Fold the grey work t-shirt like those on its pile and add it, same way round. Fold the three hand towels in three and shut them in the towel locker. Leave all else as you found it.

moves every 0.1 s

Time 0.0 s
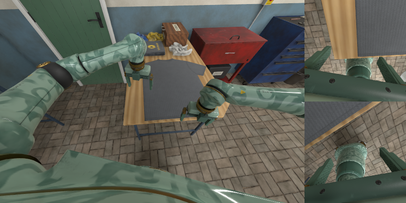C554 R550618304500600500598500480110e613546272 L483601349500600501598500480110e418555315 E511553

hold
E510496
E534487
E568474
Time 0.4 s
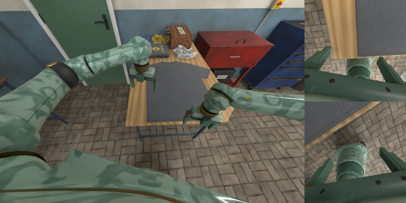C553 R555619300500600500596500473110e615546263 L491602349500600501596500472110e424555320 E516552

E601462
E623453
E630450
E620454
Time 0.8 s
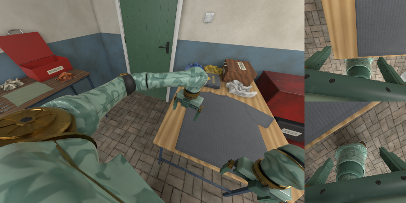C542 R582623260500600500571500430110e617551199 L550606335501600500571500429110e478560342 E545541

E594464
E559478
hold
hold
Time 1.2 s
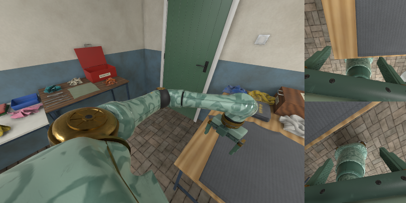C536 R588625236500600500550500414110e605553168 L576608317501600500550500413110e508562343 E560535

hold
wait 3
E498500
E487502
E464506
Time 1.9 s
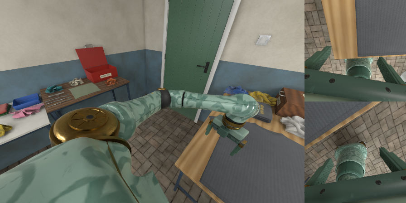C536 R588625237500600500551500414110e606553169 L576608317501600500550500414110e508562343 E559535

E435510
E404515
E378519
E356523
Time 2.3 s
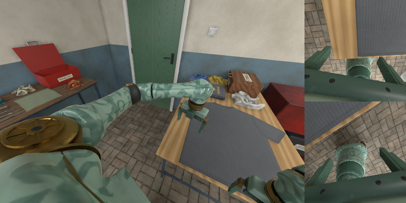C539 R579624267500600500577500436110e619552210 L540607339501600500577500436110e467561339 E539538

E342525
E335526
E337526
E346524
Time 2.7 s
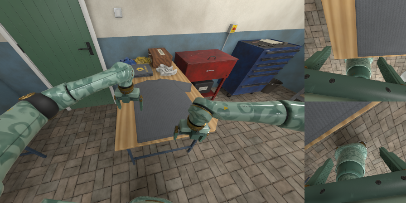C545 R534621311500600500600500500110e602549292 L459605341500600501600500499110e402558295 E500544

E364522
E389518
E417513
E450508
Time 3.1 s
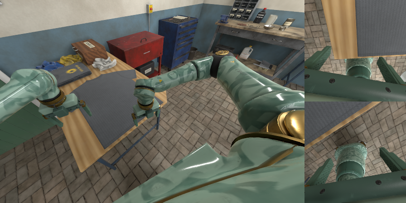C550 R488620319500600500587500550110e556547336 L407603308500600501587500550110e381556240 E470549

hold
hold
hold
hold
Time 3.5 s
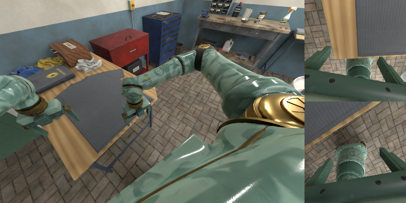C551 R480619318500600500582500557110e546547341 L401602300500600501582500557110e381556230 E465550

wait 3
B500498501
B500495504
R501500500 L501499500 B500492508
B500488511
